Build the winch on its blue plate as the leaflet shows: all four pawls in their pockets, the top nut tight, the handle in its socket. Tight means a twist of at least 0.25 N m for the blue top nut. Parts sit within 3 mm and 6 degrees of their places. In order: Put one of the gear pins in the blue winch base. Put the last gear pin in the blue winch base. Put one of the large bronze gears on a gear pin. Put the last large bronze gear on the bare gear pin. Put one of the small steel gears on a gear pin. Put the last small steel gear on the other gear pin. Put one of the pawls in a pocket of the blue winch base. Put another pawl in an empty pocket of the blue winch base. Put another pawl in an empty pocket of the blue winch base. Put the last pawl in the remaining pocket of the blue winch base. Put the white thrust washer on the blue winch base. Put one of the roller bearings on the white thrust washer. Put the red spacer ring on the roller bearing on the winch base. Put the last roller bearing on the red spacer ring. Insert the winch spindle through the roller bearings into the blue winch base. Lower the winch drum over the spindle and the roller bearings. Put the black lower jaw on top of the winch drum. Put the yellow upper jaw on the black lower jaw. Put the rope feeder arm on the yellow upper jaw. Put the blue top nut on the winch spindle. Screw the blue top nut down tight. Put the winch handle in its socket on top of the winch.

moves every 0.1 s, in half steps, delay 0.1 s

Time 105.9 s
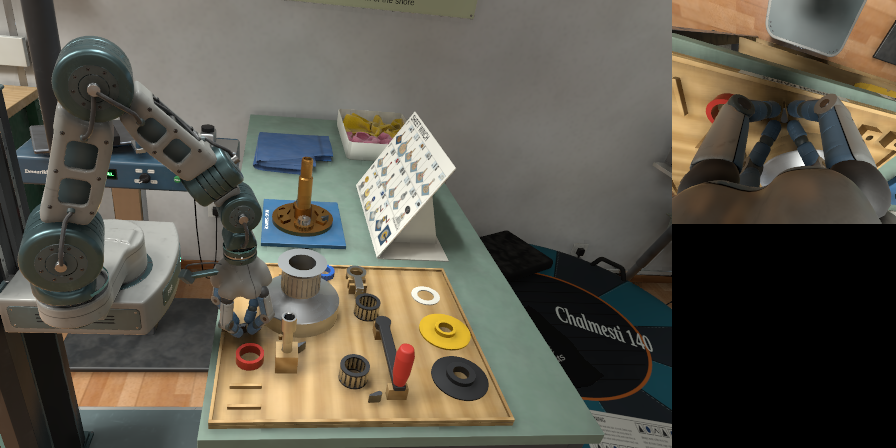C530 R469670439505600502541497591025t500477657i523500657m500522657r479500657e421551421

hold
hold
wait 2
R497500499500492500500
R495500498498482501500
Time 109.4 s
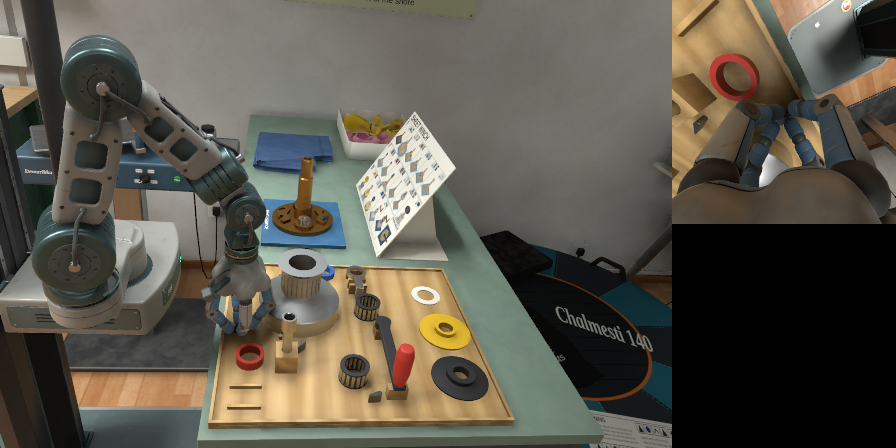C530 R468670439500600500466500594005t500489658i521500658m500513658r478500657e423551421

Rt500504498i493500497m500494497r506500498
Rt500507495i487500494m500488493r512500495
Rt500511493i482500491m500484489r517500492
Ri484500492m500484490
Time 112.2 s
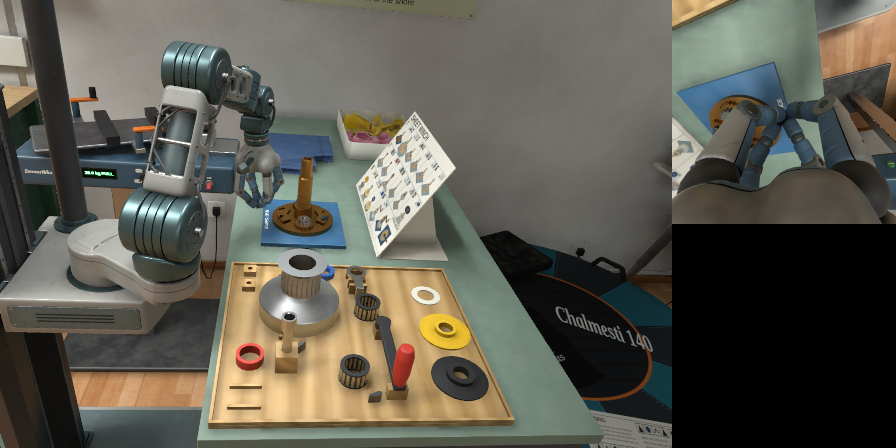C530 R466652540508600504442501582002t500490657i518500657m500511657r480500657e445560473

R540512590504490494500i484500492m500483489
R544516575504492494500t500510494
R542518547505494496500
R536516523503496497500
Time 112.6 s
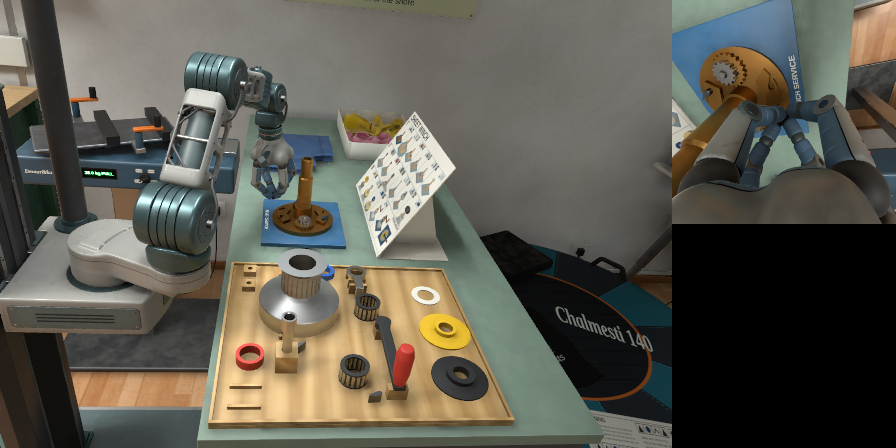C530 R473655555510599506438502579002t500491657i518500657m500511656r480500657e449565484

R522510506
R507504501501498497500t500508496i487500494m499485492r514500493
R500500500t500506497i490500496m499488494r511500495
hold
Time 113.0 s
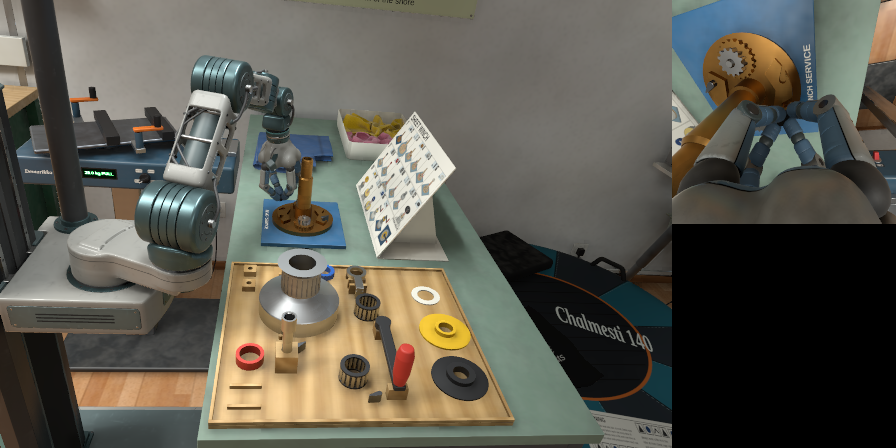C530 R477657557512599507436502577002t500490657i518500657m500512657r480500657e451567487

hold
R499516498i489500495
R499530498
R500532500
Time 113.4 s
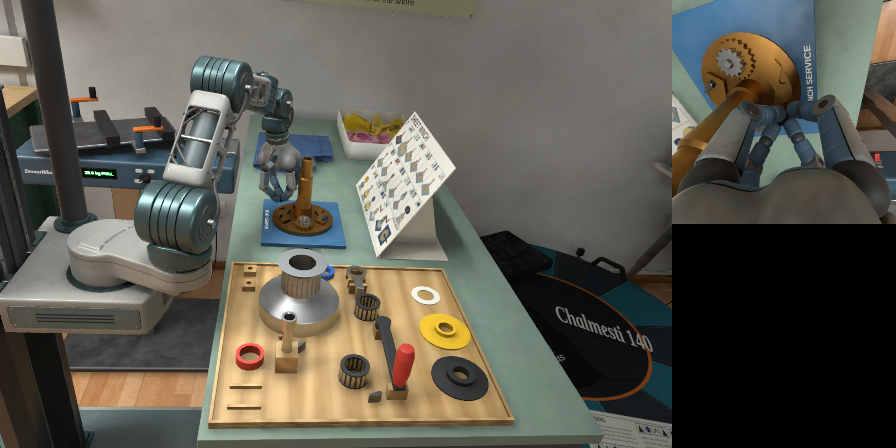C530 R477659557512599507437502577002t500490657i519500657m500512657r480500657e451568488

R500522500
R498516496
R496510495
R497506497
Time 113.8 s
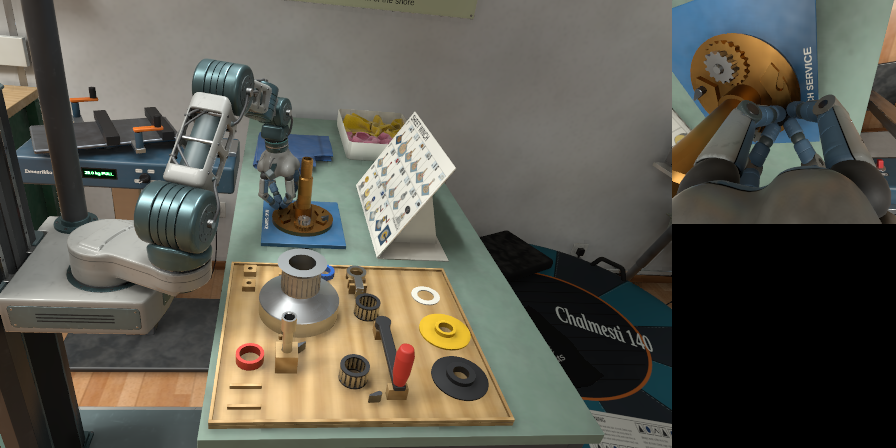C530 R476663557512599507437502577002t500490657i519500657m500512657r480500657e451569489

R497506499497500503500
R500506500493500505500
R501506502489500505500
hold
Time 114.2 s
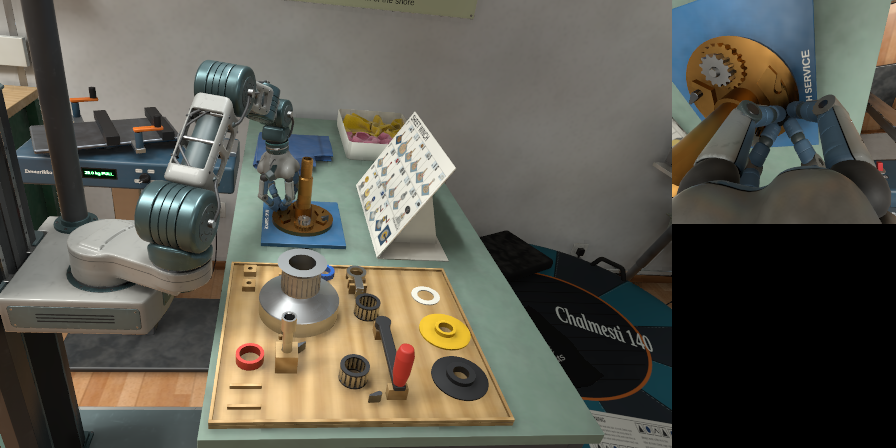C530 R476665556509600503436504577002t500490657i519500657m500512657r480500657e452571491

hold
Rt500507496i488500494m499486492r512500494
Ri489500495m499487493
Rt500506497m499487493
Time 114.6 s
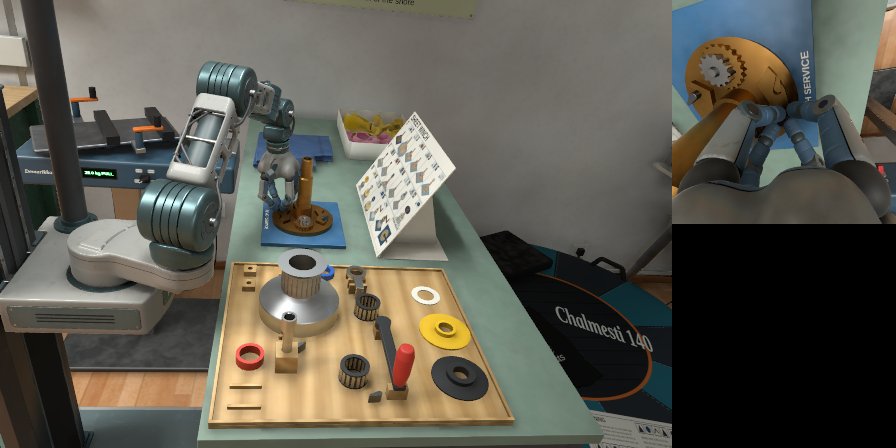C530 R476665556509600502436505577002t500490657i518500657m500511657r480500657e452571492

Rt500503499i495500498m500494497r506500498
Rt500500501i501500500m500501500r500500501
Rt500498500i502500500m500502500r498500500
Rt500496500i504500500m500504500r496500500
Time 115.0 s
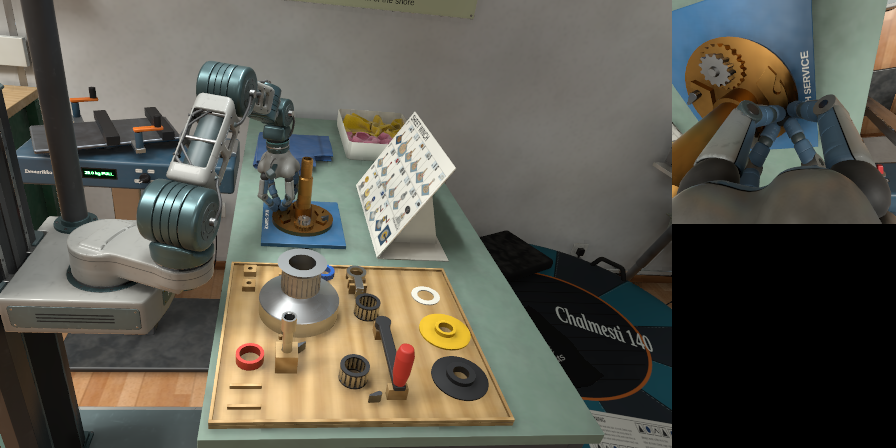C530 R476665556509600502436505577005t500489657i520500657m500514658r479500658e452571492

Rt500487500i509500500m500511500r491500500
Rt500484500m500511500r490500500
Rt500484500i503500500m500508500r495500500
Rt500492500i498500500r502500500
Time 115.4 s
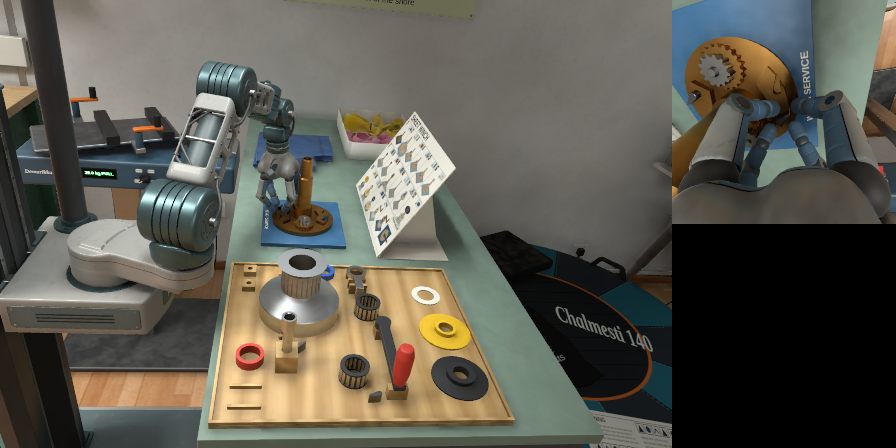C530 R476665556509600501436505577030t500474657i528500657m500523657r470500657e452571492

Rt500500501r506500500
Rt500504500r505500500
Rt500504500
Rt500503500
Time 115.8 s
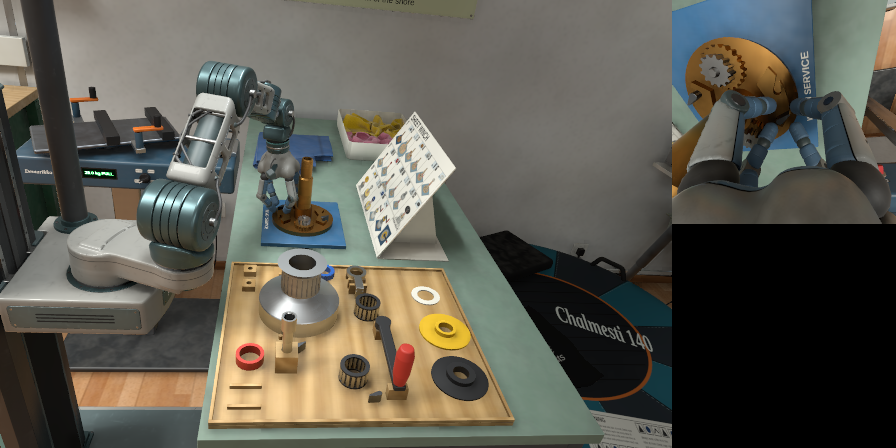C530 R476665556509600502436505577030t500475657i525500657m500524657r475500657e452571492

Rt500501500
R500496500t500505500i495500500m500495500r505500500
R494478496501504502500t500505500
R484456488501508502500t500502500i498500500m500498500r502500500
R459440468501518502500t500504499i494500498m500495498r506500498
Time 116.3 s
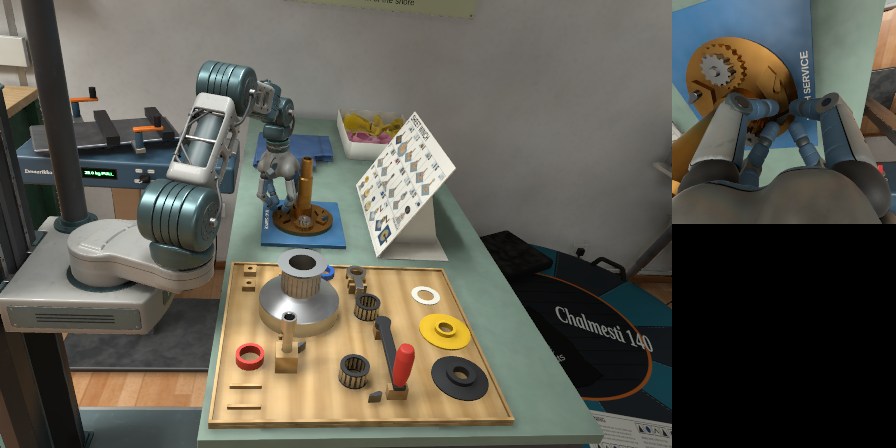C530 R475662556508600502438504578022t500480657i521500657m500521657r479500657e451569490

R440436452501528502500t500501500i499500500m500499500r501500500e465466441
R428440440501534502500t500504499i495500498m500495498r505500498
R430448435502536504500t500506497i492500496m500491496r508500496
R446458428502538504500t500499501i501500501m500501501r499500501
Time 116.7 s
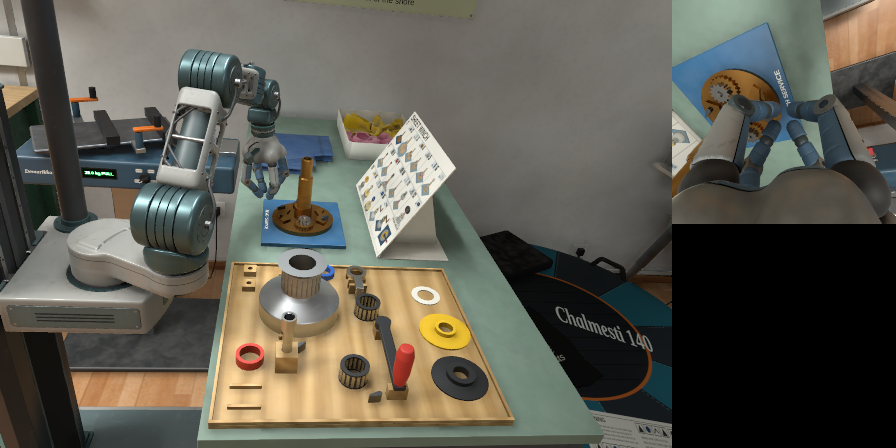C530 R464651548508600502451502587018t500481657i518500657m500518657r481500657e445563480

R468466418502540504500t500497501
R486472410502540504500
R497476405500540504500
R509478402500540504500
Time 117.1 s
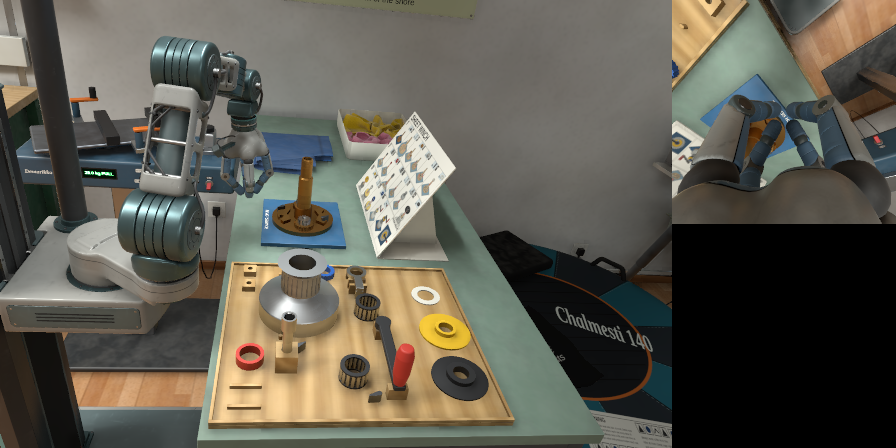C530 R456643529507600502481499598019t500481657i519500657m500519657r481500657e439554458

R517480401499540503500
R521482399499540503500
R526484399501540502500
R529484398501538502500
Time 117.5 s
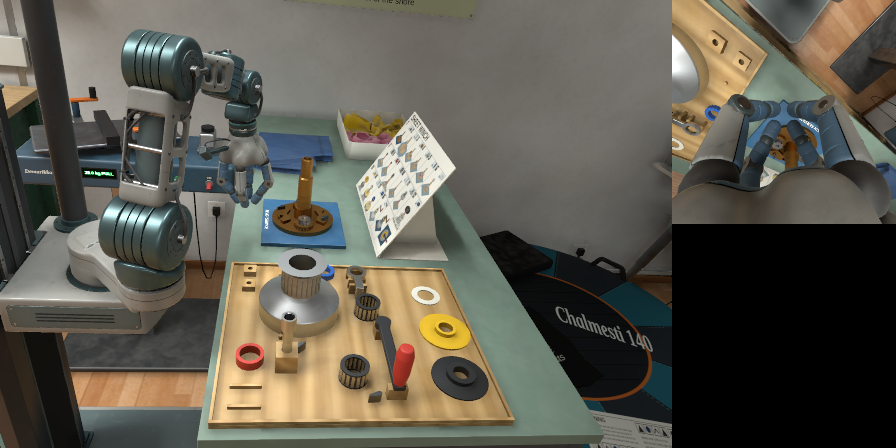C530 R459639511506600501506498600019t500480657i519500657m500519657r481500657e436551445

R533484396501538502500
R535486395499540503500
R536488394499540503500e458500444
R539488395499540503500
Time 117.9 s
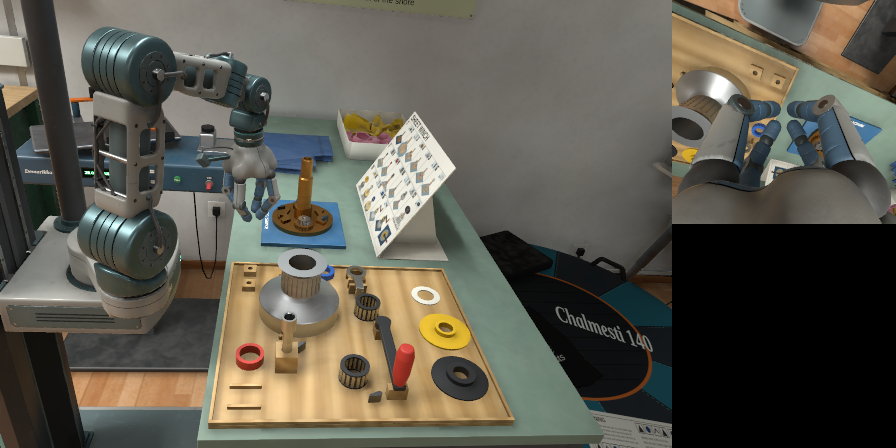C530 R466636490505600501533497594019t500480657i519500657m500519657r481500657e429548429

R541488395501540502500
R544488396501538502500
R543490394499538503500
R544490396498540501500
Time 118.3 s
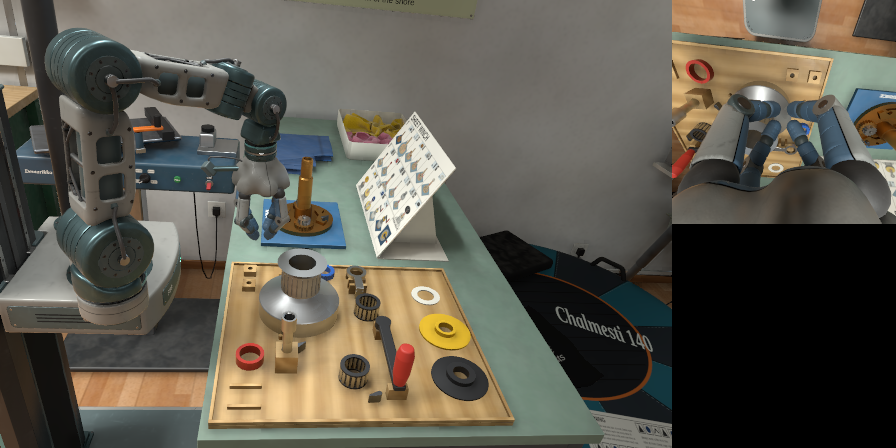C530 R474633468503600501558497581019t500480657i519500657m500519657r481500657e420549420

R546492397500540500500
R548494400500538500500
R549496402498538501500
R548498407498540501500
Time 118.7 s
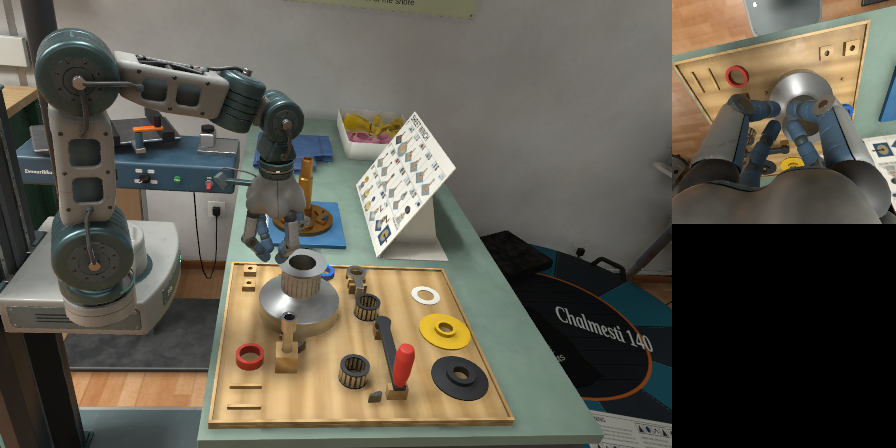C530 R484631443502600501581498559019t500480657i519500657m500519657r481500657e418549418

R550500410498540501500
R552502414500540500500
R554506419500540500500
R556510423500540500500
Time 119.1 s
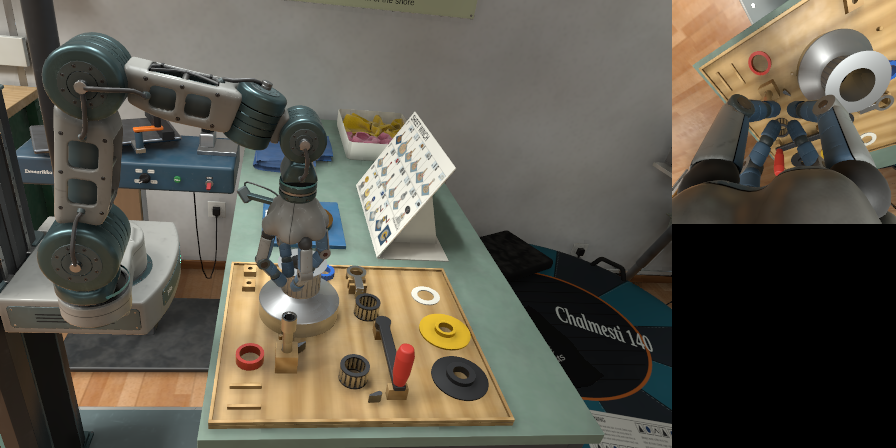C530 R494632425501600501594499533019t500480657i519500657m500519657r481500657e425550417

R556514429498538501500
R559518435497538499500e556522484
R561520440497540499500
R561526449499540498500
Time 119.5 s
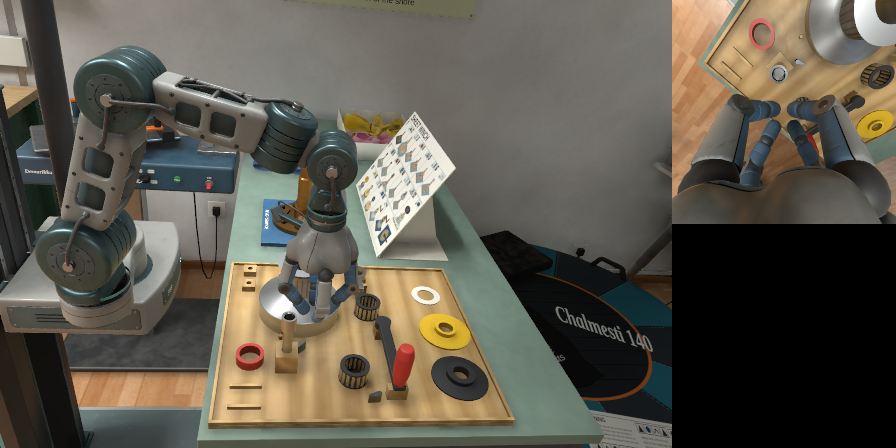C530 R505634412500600501600500510019t500480657i519500657m500519657r481500657e434552414

R566532460500540500500
R570540469498540501500
R571544477497538499500
R571550493499536498500
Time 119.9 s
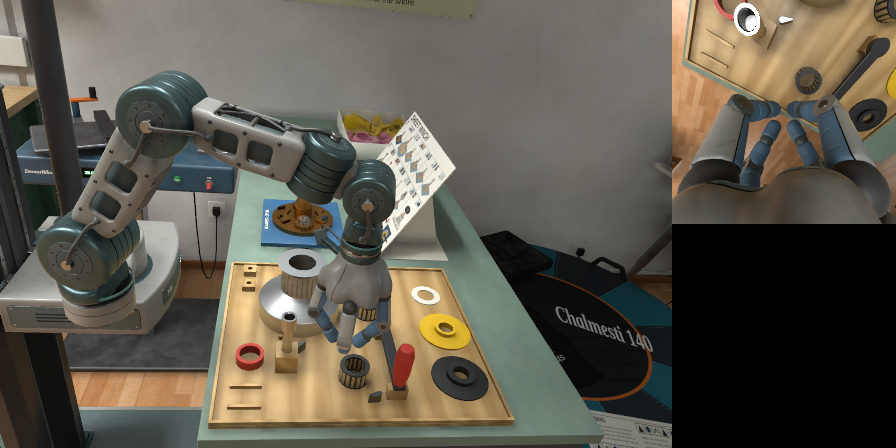C530 R518640402499600501598501480019t500480657i519500657m500519657r481500657e449558411

R565552504499532498500
R553544512499524498500
R537532514499516498500
R520518511499508498500
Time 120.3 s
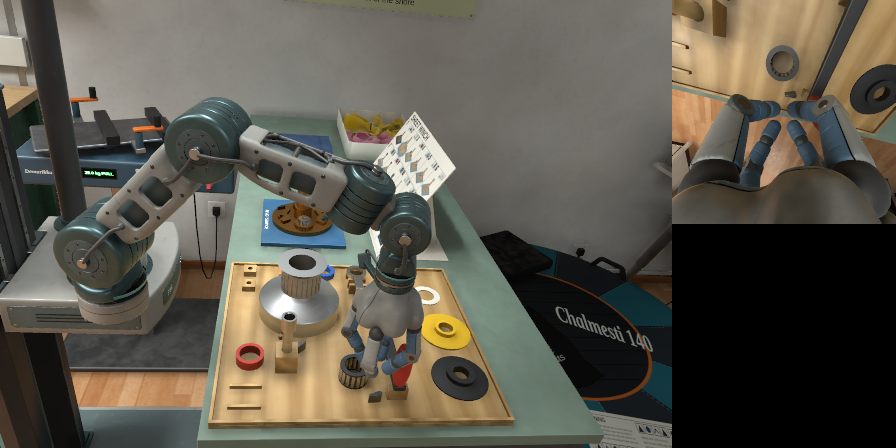C530 R532651402499600501590501457019t500480657i519500657m500519657r481500657e464566412

hold
hold
hold
hold
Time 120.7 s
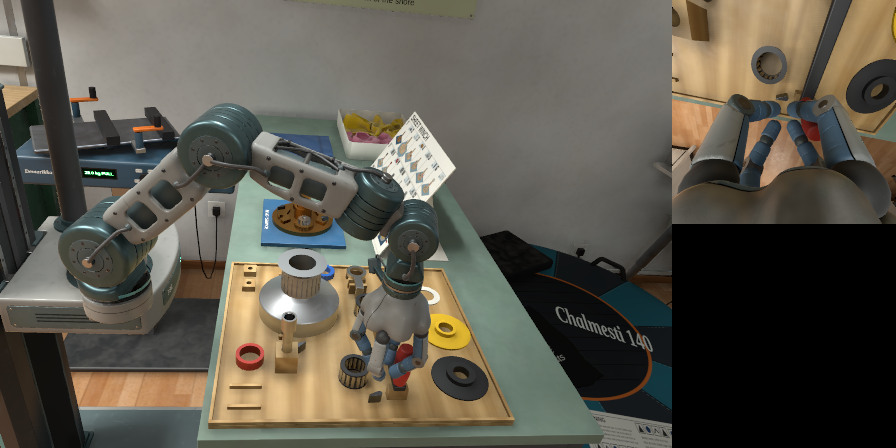C530 R533653402500600500589500455019t500480657i519500657m500519657r481500657e465567412

R500516500
R500532500
R501542502500502500500
R501542502
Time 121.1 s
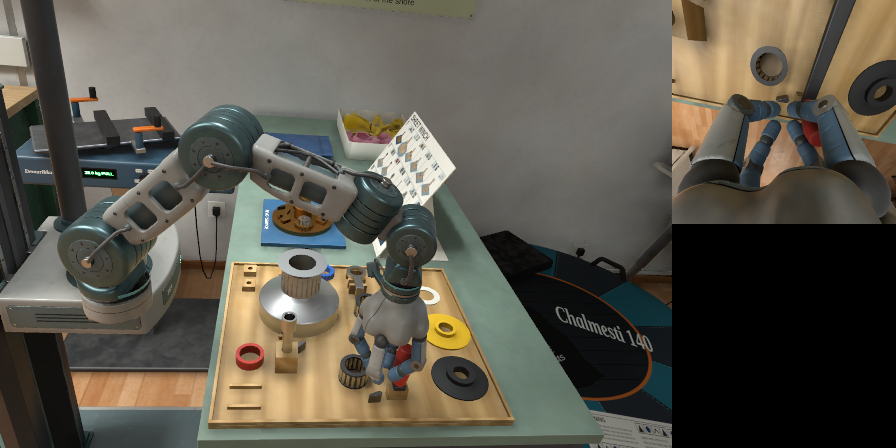C530 R533657402500600500589501455019t500480657i519500657m500519657r481500657e466568412

R498542501
R498540501
R500530500
R500522500
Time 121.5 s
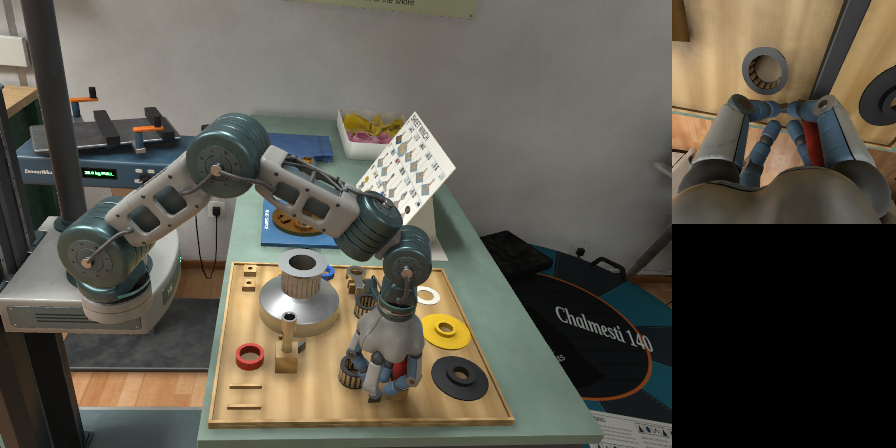C530 R533666403500600500589500455019t500480657i519500657m500519657r481500657e469571412

R500512500
hold
hold
Rt500505500i496500500m500495500r505500500
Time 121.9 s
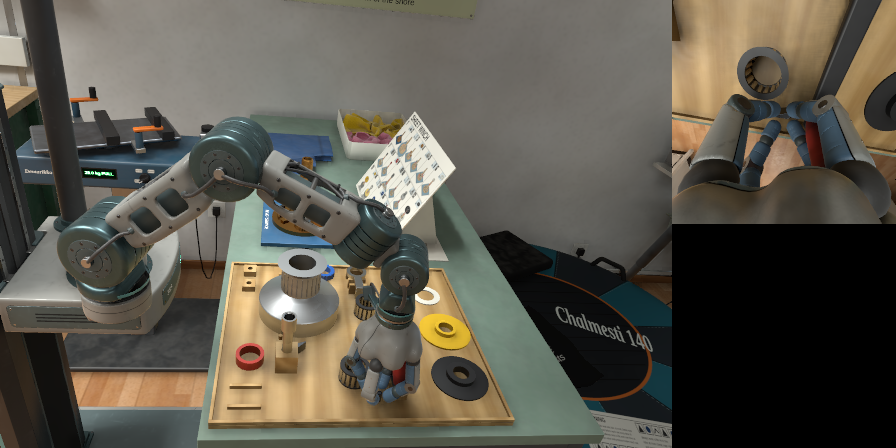C530 R533668403500600500589500455019t500480657i518500657m500519657r481500657e469571411

hold
Ri496500500m500495500r505500500
Rt500505500i495500500m500495500r505500500
Rt500503499i496500498m500495498r505500498
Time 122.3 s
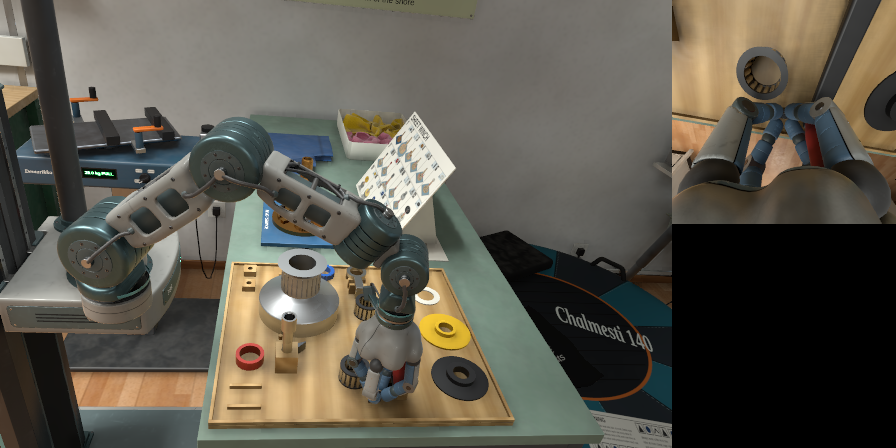C530 R533668403500600500589500455009t500486657i514500657m500514658r486500658e469571411

Rt500503500i498500500m500498500r503500500
Rt500502499i496500498m500495498r505500498
Rt500499500i501500500m500501500r499500500
Rt500502499i497500499m500496498r504500498
Rt500499500i501500500m500499500r501500500
Rt500503499i496500498m500495498r505500498
hold
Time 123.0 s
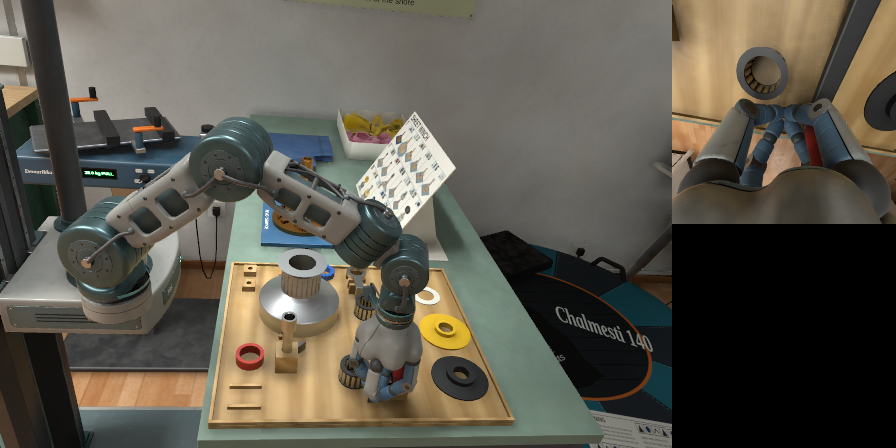C530 R533668403500600500589500455005t500488657i512500657m500512657r488500657e469571411

R493500499t500505498i493500497m500492496r508500496
R482500495500502500500e482496495
R473500492e474496492
R469500490500502500500
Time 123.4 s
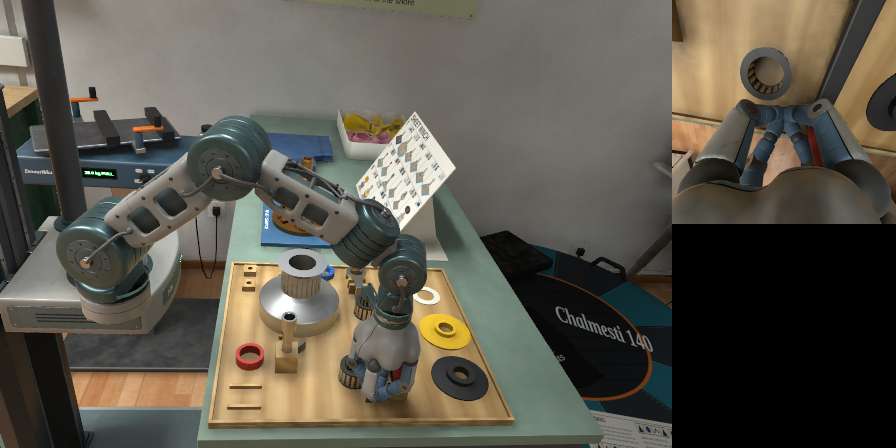C530 R531668402500600500589500454002t500489656i511500656m500511657r490500657e466571411

R470500491500502500500
R470502491500504500500
R467500490
R467500490500502500500
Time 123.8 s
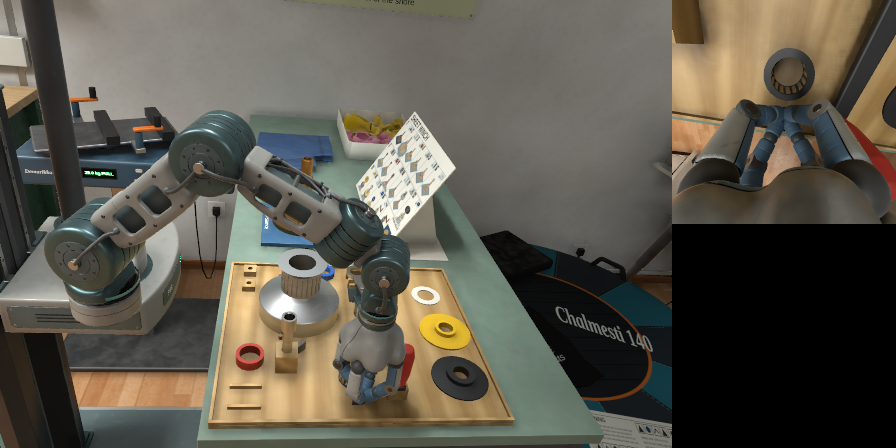C530 R525668400500600500588500452002t500490656i511500656m500511657r490500657e461568409

R470500491500502500500
R473502492
R480500494500502500500t500501499i496500498m500495497r505500497
R488500497t500495500i503500499m500502499r497500499
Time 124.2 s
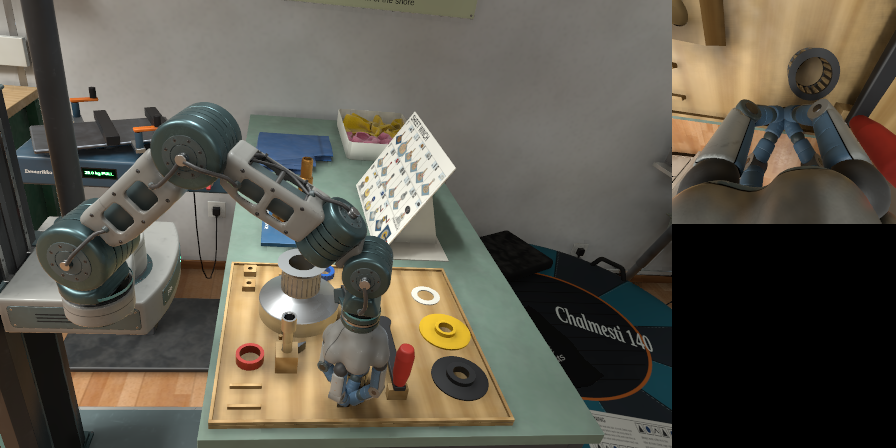C530 R519668398501600500587499451002t500490656i511500656m500511657r490500657e456566409

Rt500488501i510500501m500510500r489500501
Rt500487501i513500501m500513501r486500501
Rm500511501
hold
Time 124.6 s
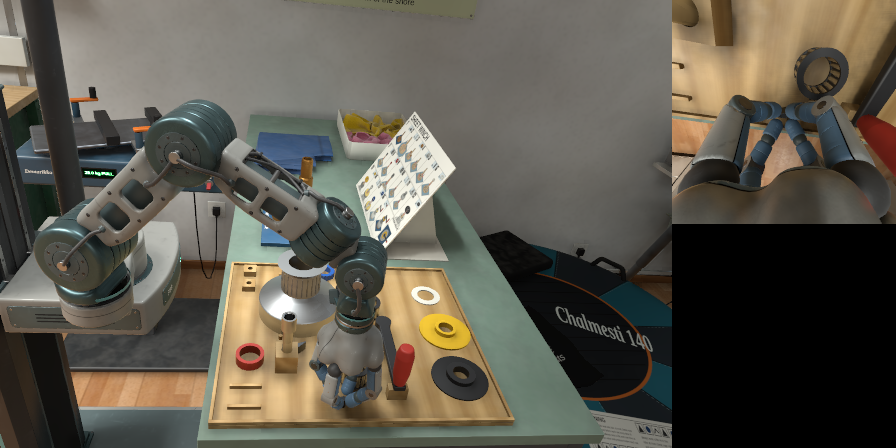C530 R518668398500600500587499451019t500480657i519500657m500518657r482500657e456565408

hold
hold
R500500500500504500500
R500500500500512500500
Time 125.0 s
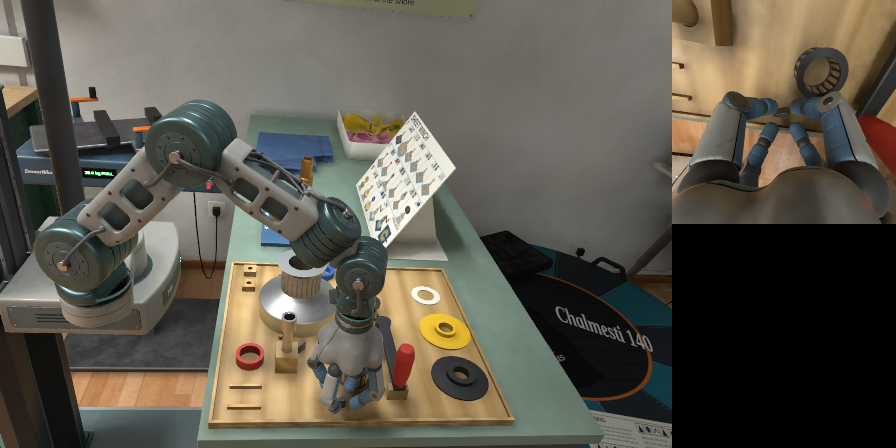C530 R518668398500600500587500450030t500475657i525500657m500524658r475500658e456566408

R500500500500522500500
R500500500500532500500
R500500500500536500500
R500500500500538500500
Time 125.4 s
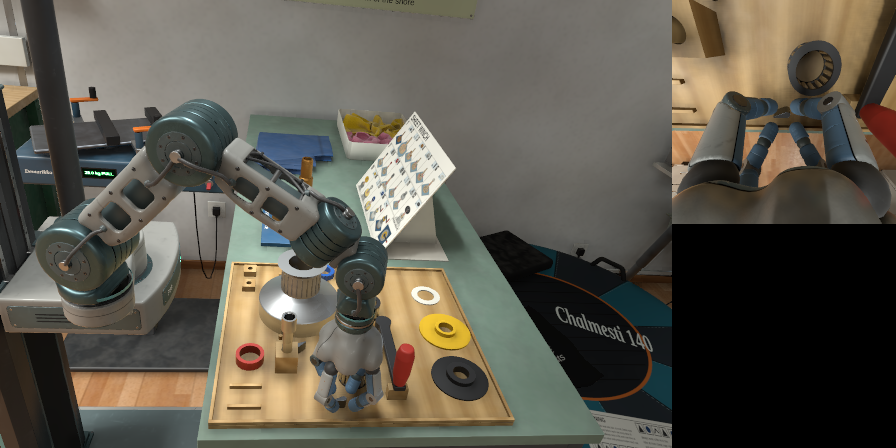C530 R518668398500600500575500433030t500475657i525500657m500524658r475500658e456565409

R498498501500538500500
R498498501500538500500
R499498498500538500500
R499500498500538500500
